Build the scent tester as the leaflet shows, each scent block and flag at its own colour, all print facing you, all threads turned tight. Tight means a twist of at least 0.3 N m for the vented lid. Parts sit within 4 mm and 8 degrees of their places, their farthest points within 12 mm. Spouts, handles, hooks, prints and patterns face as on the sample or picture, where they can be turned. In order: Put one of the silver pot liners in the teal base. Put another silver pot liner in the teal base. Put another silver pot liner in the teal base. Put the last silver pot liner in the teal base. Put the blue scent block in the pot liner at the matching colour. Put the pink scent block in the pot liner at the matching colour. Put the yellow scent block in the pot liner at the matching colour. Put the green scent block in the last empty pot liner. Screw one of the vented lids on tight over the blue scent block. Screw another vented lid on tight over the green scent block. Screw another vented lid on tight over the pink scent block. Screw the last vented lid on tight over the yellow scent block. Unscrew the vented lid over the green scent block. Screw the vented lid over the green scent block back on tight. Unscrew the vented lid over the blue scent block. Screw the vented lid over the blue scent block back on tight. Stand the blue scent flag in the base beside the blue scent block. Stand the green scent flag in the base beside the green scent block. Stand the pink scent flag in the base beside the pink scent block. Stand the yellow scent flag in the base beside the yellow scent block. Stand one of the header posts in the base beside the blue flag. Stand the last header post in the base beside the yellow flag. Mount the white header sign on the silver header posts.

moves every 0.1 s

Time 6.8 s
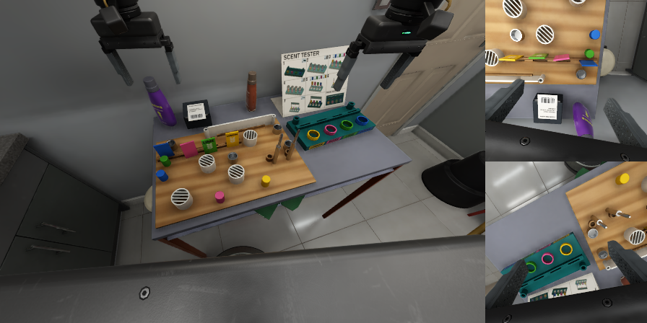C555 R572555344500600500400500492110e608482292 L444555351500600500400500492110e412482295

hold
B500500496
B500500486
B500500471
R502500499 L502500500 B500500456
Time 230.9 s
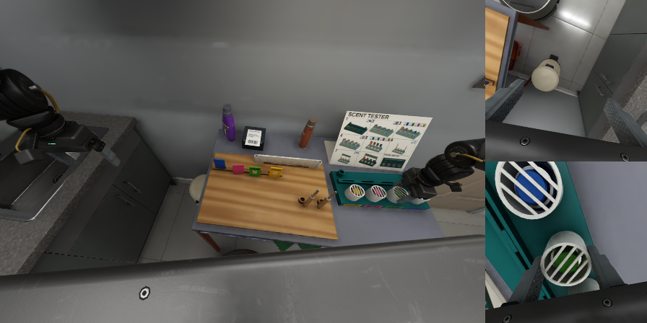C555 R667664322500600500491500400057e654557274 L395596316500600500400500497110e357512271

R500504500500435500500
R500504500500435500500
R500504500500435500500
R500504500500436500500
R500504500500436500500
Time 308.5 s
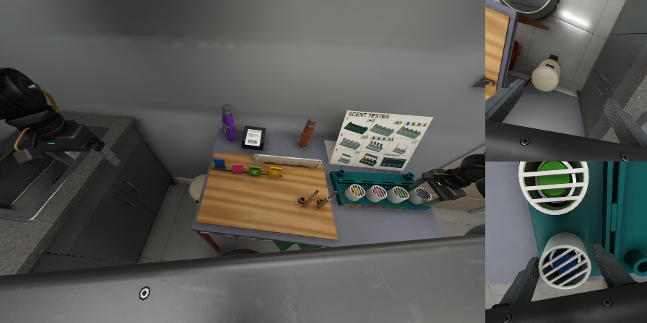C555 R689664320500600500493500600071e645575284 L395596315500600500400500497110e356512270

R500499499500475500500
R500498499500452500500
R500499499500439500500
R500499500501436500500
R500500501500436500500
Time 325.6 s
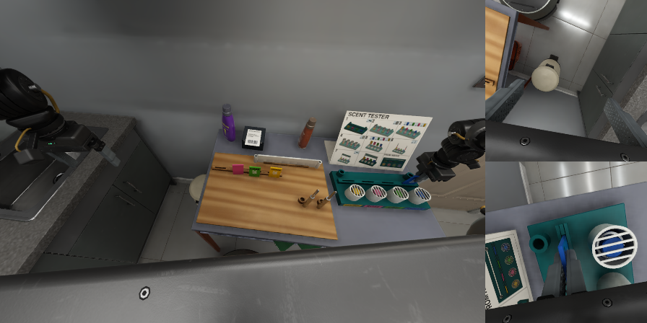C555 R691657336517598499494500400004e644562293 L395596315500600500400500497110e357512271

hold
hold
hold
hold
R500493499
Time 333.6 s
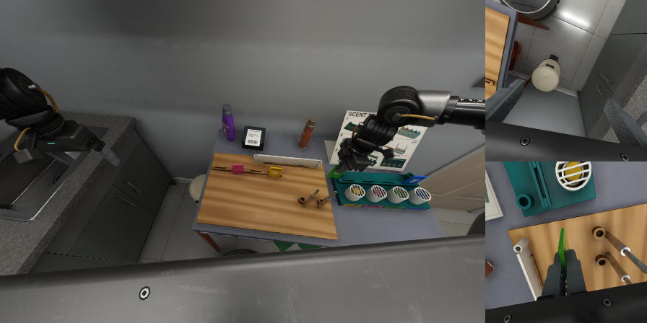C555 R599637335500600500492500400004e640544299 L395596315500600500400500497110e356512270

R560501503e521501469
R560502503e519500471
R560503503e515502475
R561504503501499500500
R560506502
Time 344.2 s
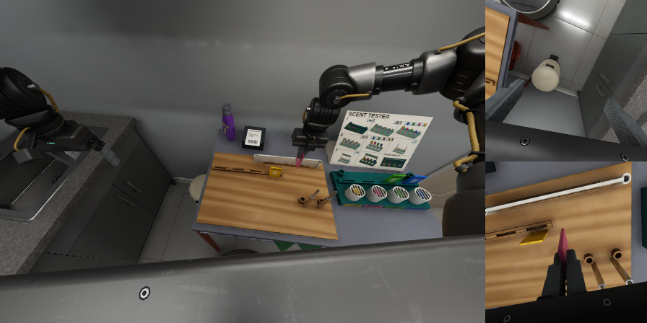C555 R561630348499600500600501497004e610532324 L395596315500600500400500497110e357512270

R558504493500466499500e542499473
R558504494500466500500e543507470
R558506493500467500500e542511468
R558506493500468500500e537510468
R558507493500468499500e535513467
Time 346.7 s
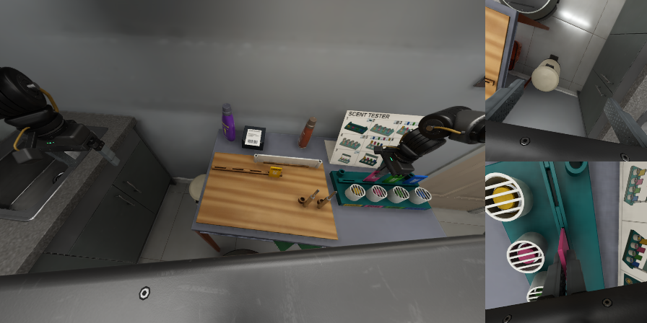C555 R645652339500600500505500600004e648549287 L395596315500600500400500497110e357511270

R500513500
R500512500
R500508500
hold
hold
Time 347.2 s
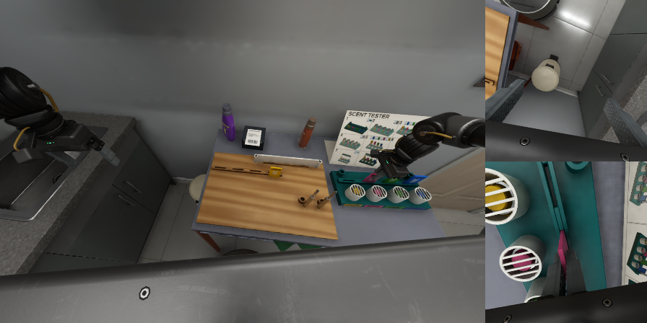C555 R646657339500600500505500600004e647551289 L395596315500600500400500497110e357511270

R500501500501500500516
hold
hold
hold
R500498499
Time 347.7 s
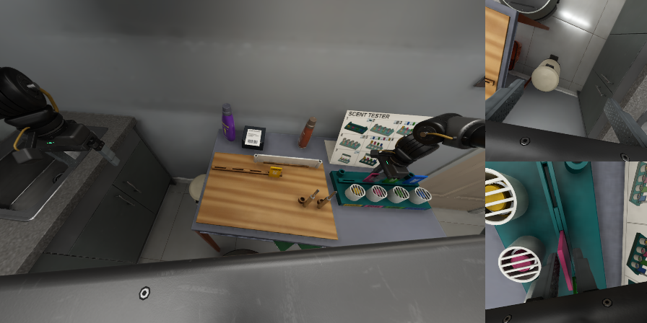C555 R645657339500600501505499600020e647552288 L395596315500600500400500497110e357511270

R500487499
R499475500
R497468501
R493467501499501500503
R480470502
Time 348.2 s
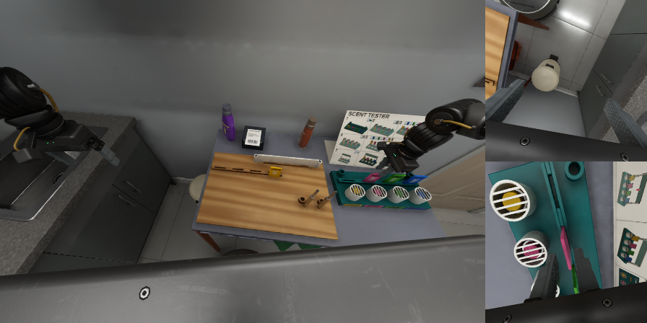C555 R643644339500600500506500600023e649547285 L395595315500600500400500497110e357511270

R466474504
R453480505500501500500
R446486506e490490518
R442492506500501501500e485491524
R441496507500501501500
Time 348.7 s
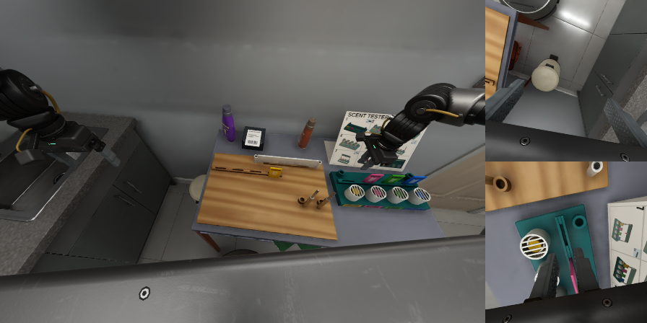C555 R618637342500600501508499600023e645542291 L395596315500600500400500497110e357511271

R441500506499502500500
R441501506
R442504506500501501500
R442505505500502501500
R442506505e465501535
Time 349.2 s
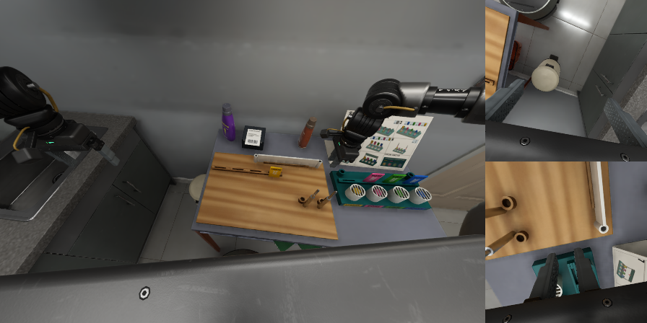C555 R589637345500600500511500599023e632542308 L395595315500600500400500497110e357511270

R442507505e461502535
R442508506500501500500e460504533
R442510506500502500500e458508531
R442510506e456508529
R443512506500501501500e453509526
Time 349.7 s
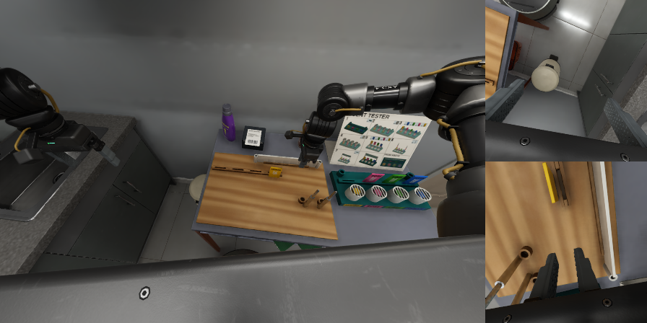C555 R559643348500600500513500599023e611545325 L395596315500600500400500497110e357512270

R444514505500501501500
R448517505
R460517504501501500500
R474516503
R488510501
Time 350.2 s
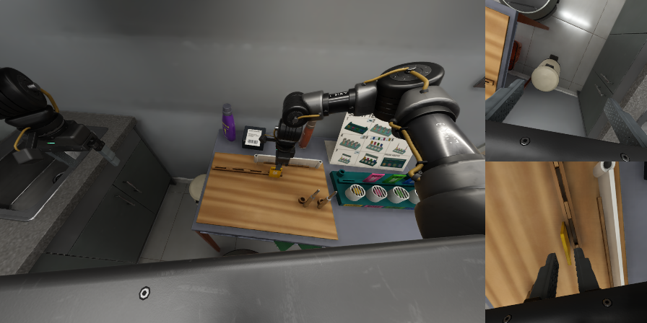C555 R539651350500600500515500599023e590552333 L395596315500600500400500497110e357512270

hold
hold
hold
hold
R500512500
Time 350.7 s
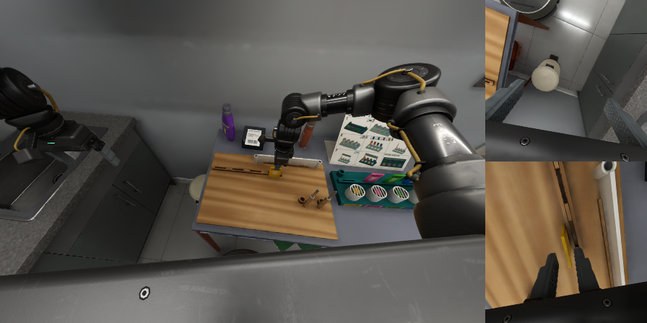C555 R538651350500600501515499599023e589552334 L395596315500600500400500497110e357512270

R501523500
R502528500499500500500
R501523501
R500514500
hold
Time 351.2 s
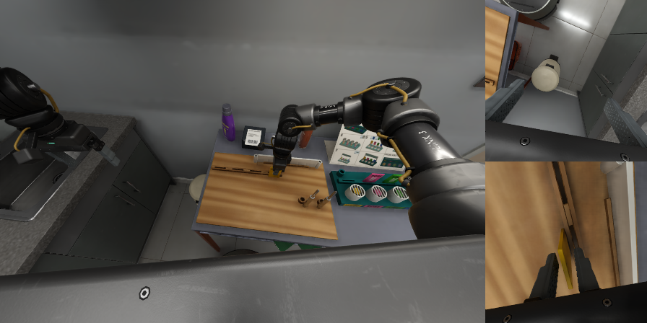C555 R538662350500600500515500599023e587560333 L395596315500600500400500497110e357512270

R500500500
R501500500500500500477
R501500500
hold
hold
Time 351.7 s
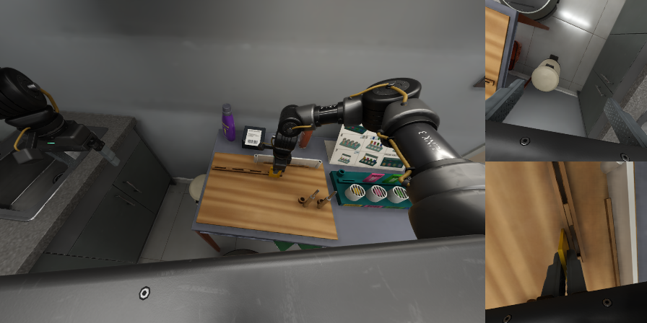C555 R539662350500600500515500599004e587560333 L395596315500600500400500497110e357512270

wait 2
R500499500
R500492500
R500484500
R500478500
R502476499
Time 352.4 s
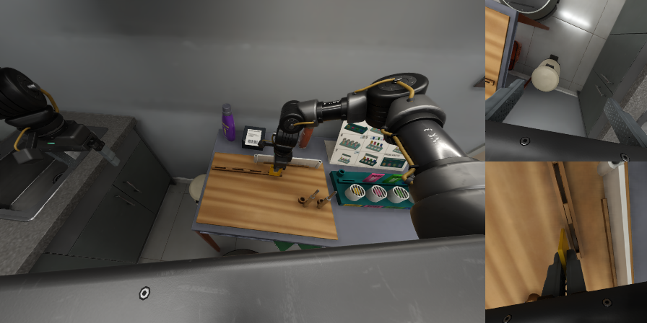C555 R539657350500600500515500599004e588557333 L395596315500600500400500497110e357512270

R508473499
R517472498
R532473497500499500500
R545476495
R552481494500498500500e544482480
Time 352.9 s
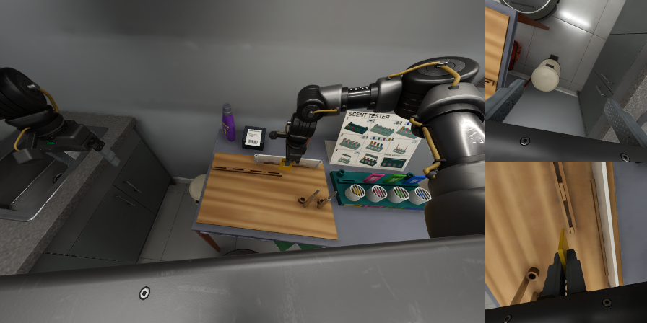C555 R551643349500600500514500599004e602547329 L395596315500600500400500497110e357512270

R553485494
R554488495500498500500
R555491495500498500500
R555493495500498500500
R555497494500498500500
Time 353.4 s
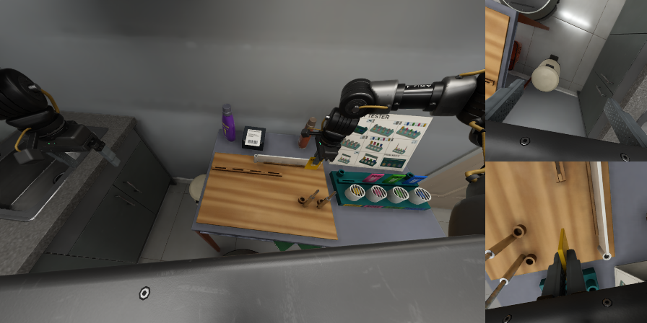C555 R578638346499600500510500599004e624542316 L395596315500600500400500497110e357512270

R556500493500498499500
R555503492500498499500e529501470
R555506492e528501469
R554508493500498500500
R552511493
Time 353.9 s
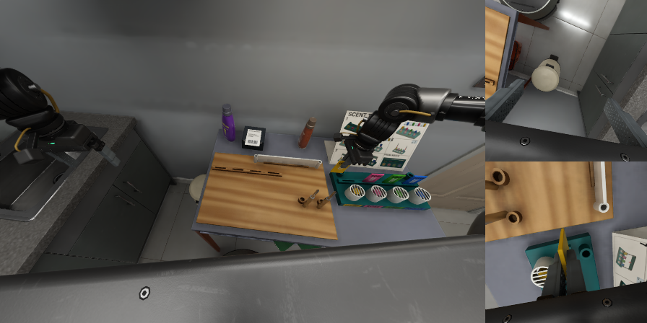C555 R606640342500600500507500600004e640543299 L395596315500600500400500497110e357512270

R549513492
R538513494
R525511497
R512507499
hold
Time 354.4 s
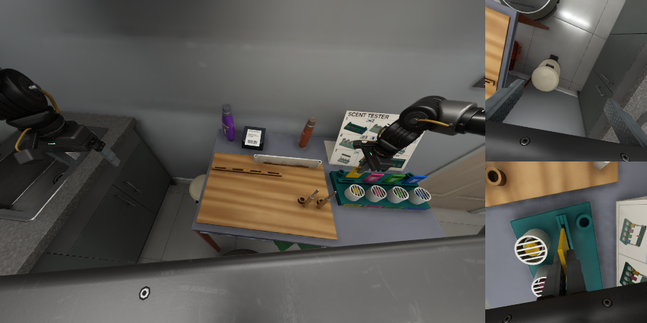C555 R623646340500600500506500600004e645547291 L395596315500600500400500497110e356512270

hold
hold
hold
R500506500500499500500
R500513500
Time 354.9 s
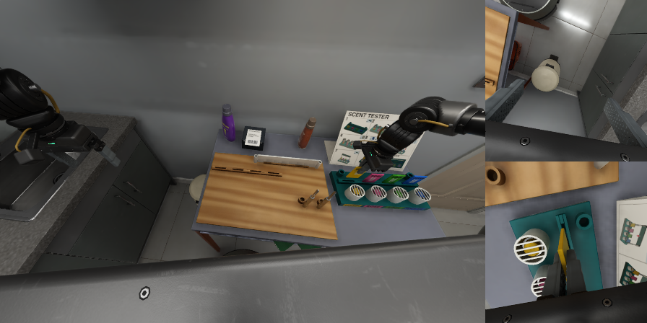C555 R623646340500600500506500600004e645547292 L395596315500600500400500497110e356512271

R500516500
R500516500
R500514500
R500513499
R500512499
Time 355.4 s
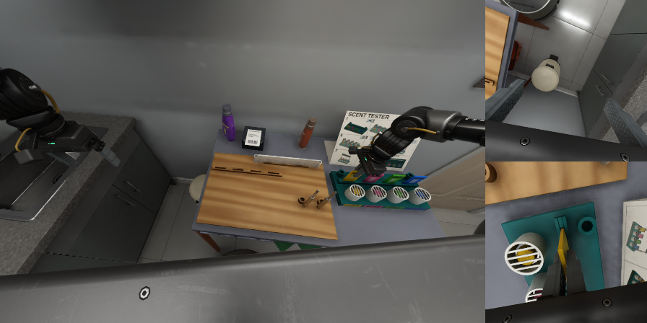C555 R623654340500600500505500600004e644551294 L395596315500600500400500497110e357512270

R500513500
R500509500
hold
hold
hold
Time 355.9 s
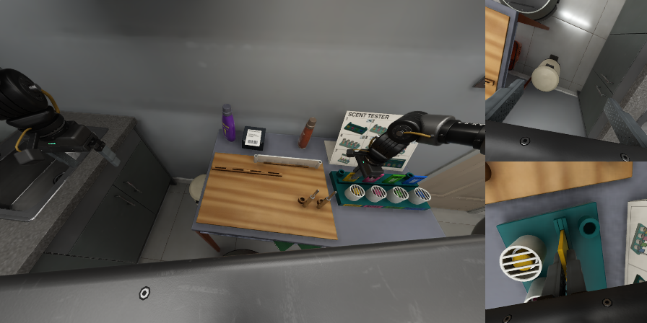C555 R623657340500600500505500600004e644552294 L395596315500600500400500497110e357512271

hold
hold
R500501500500500500516
hold
hold
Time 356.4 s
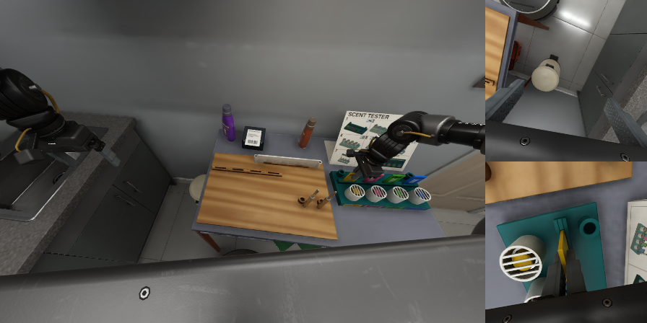C555 R623657340500600500505500600004e644552294 L395596315500600500400500497110e357512271

hold
hold
hold
hold
hold
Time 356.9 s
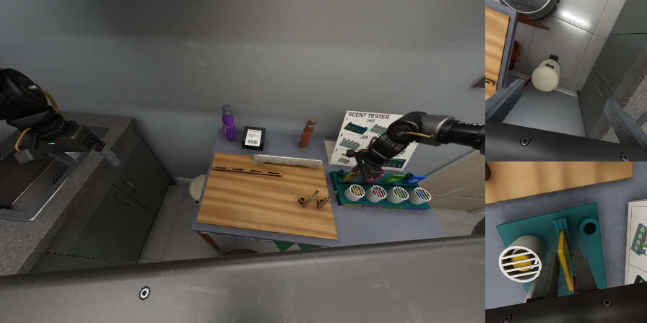C555 R623658340500600500505500600020e644553294 L395596315500600500400500497110e357512270

R500495500
R500483500
R499471499e504484494 Le500501500
R496465497500501501500
R490463492499503502503
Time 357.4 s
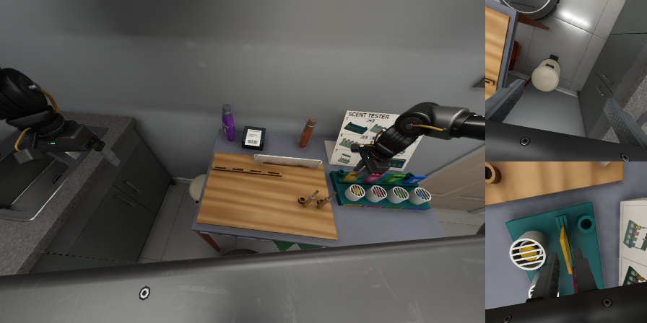C555 R623648339500600501506499600020e645547292 L395596315500600500400500497110e356512270

R479461485499506503500
R468462478500509504500
R461466472501510505500
R456471468501511506500
R454477467501512506500
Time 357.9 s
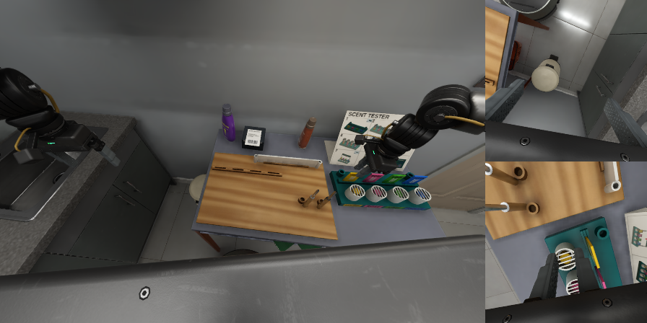C555 R607630328493600502520499598023e650543283 L395596315500600500400500497110e357512270

R453486466501512506500e502495495
R453496467501512506500
R456505469500510506500
R467511477500507504500
R479512486500504503500
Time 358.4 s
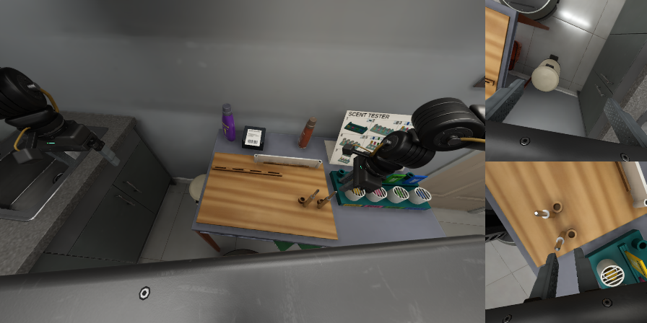C555 R586628313485599507538499593023e649542285 L395596315500600500400500497110e357512270

R490507493
hold
hold
R500500500
R500501500
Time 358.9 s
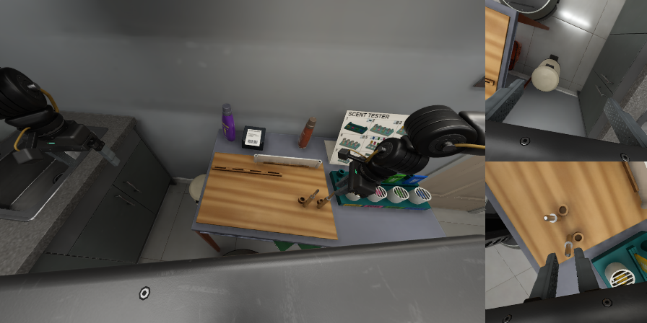C555 R583630311484598507539500592023e648543286 L395596315500600500400500497110e356512270

R500510501
R501521501500500499500
R501530500
R501535500
R500532500
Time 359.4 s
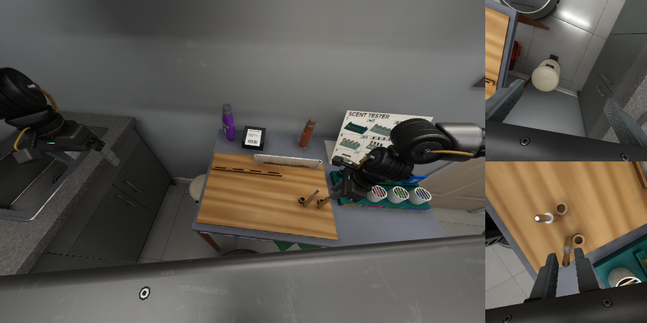C555 R583641311485599507539500592023e647549289 L395596315500600500400500497110e357512270

R500525500e499510505
R500515500
hold
hold
R500499500500500500477
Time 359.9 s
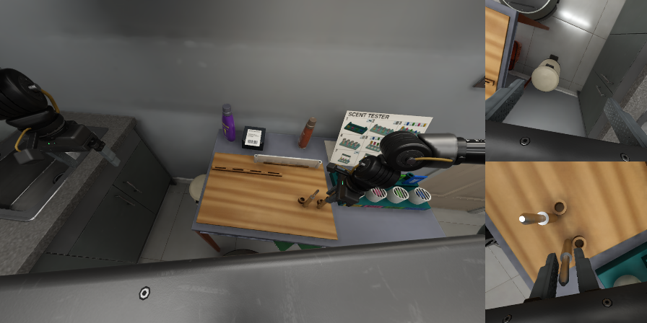C555 R583648312485599507539500592023e646552290 L395596315500600500400500497110e357512270

R500500500
hold
hold
hold
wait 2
R500494500
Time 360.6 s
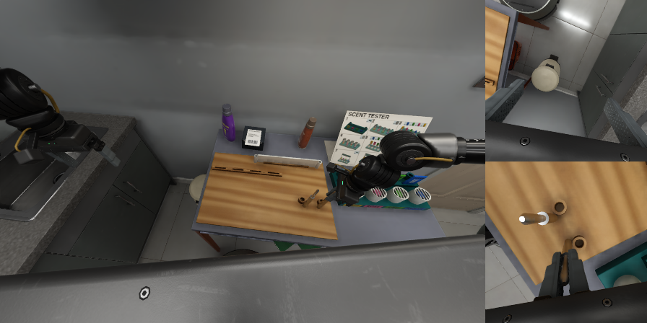C555 R583648312485599506539500592008e646552291 L395596315500600500400500497110e357512270

R500486500
R500479499
R501476500
R507472503500504500500
R516468508500508500500
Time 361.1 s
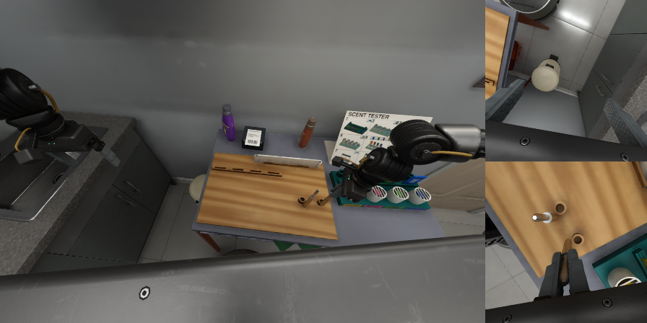C555 R584638312485599507541500591008e648547287 L395596315500600500400500497110e357512270

R528465513500512500500
R538466517500515500500
R544471519500517500500
R547475520500517500500
R548479521500517500500
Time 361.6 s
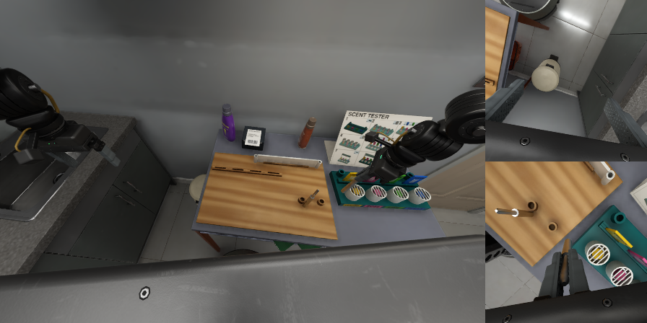C555 R603622320486598511563500578008e655544271 L395596315500600500400500497110e356512271

R549481522500516499500
R551485523500516499500
R552487523500516499500
R554490522501516499500
R554491521501515499500
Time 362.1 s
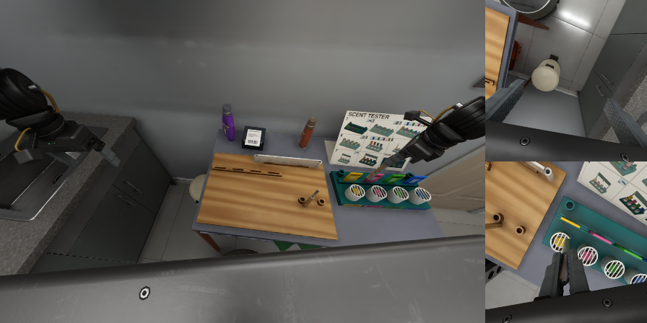C555 R629614331489598514582501557008e656545266 L395596315500600500400500497110e356512270

R555494521500515499500e498494504
R555496521500516499500e497492510
R555498520500516499500e496492512
R555502517500515499500
R557505516500515498500
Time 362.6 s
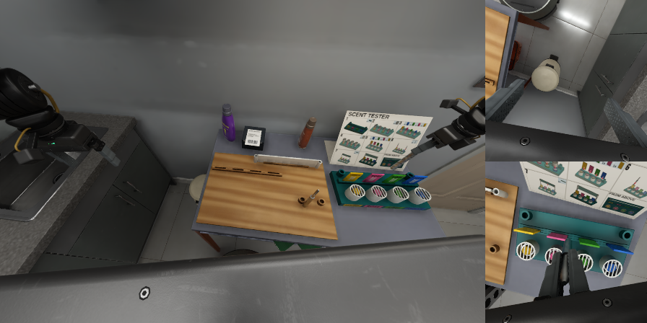C555 R656612341493598516594502533008e655542270 L395596315500600500400500497110e357512270

R557509514500516498500
R557513511500516498500
R555517508500516498500
R552522506500515499500
R549526503500514499500e473518550
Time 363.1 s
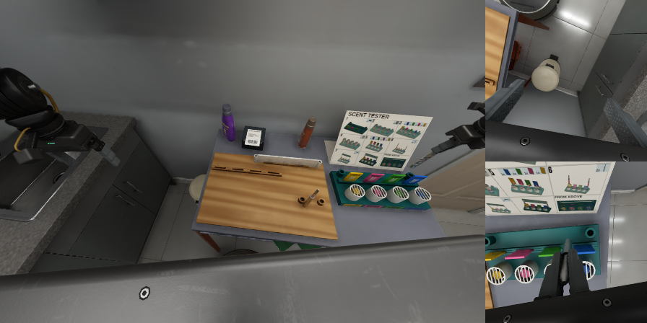C555 R684619346497598517600502505008e648543286 L395596315500600500400500497110e356512270

R541524502500510498500e472525546
R529518503500506497500
R516511502
hold
hold
